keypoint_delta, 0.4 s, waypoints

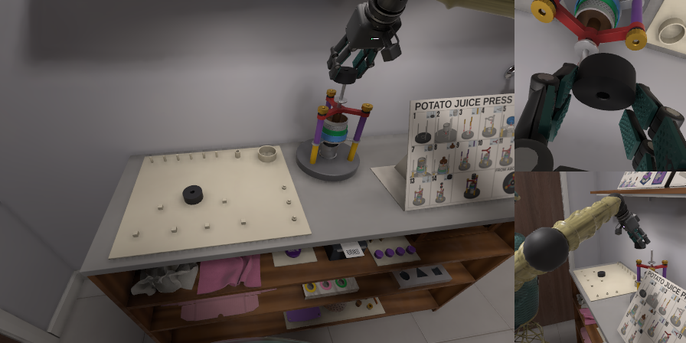R 220 187 609, -7 82 57, -99 -1 -12, 56. Base. Head -3 41. Camera 526, 0 66 75, 100 0 0

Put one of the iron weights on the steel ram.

R523505549487499499511500499 B500500500
